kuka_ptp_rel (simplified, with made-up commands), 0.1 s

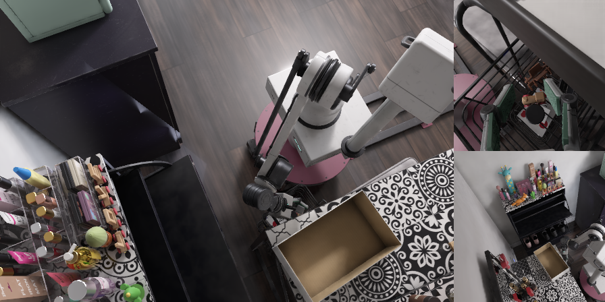R joints -34 28 159 42 105 -106, 270 353 659, -58 39 -72, 56 83 0, 45. Torso joints 54. Camera 606 435 2118, -12 -27 -96, -92 40 0

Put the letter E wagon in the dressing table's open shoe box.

PTP_REL {A1 1.12, A2 -0.87, A3 -1.63, A4 0.69, A5 1.14, A6 -0.49}
